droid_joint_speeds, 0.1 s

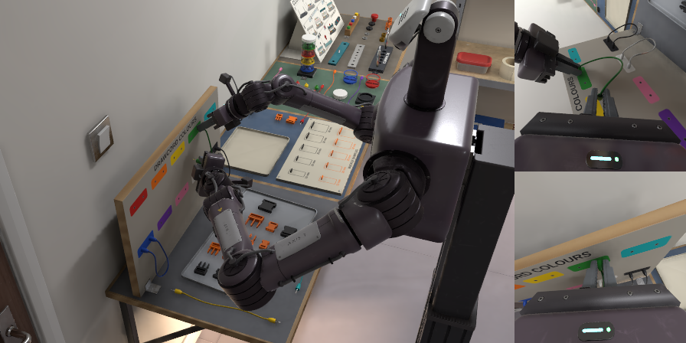R joints 22 30 -13 103 -39 -60 77, 648 -233 293, 78 1 -62, -15 -97 -21, 10. L joints 56 30 -83 91 -3 -12 -47, 595 -102 269, 58 -76 -30, 11 44 -89, 10. Torso joints 861. Base. Camera 23 1070 1276, 26 -74 -63, -94 -33 0

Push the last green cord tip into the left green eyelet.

[0.07, -0.03, -0.04, -0.09, 0.03, 0.01, -0.04, 1.00, 0.00, 0.00, 0.00, -0.01, 0.01, 0.02, -0.02, 1.00, 0.000, 0.000, 0.000, 0.00]
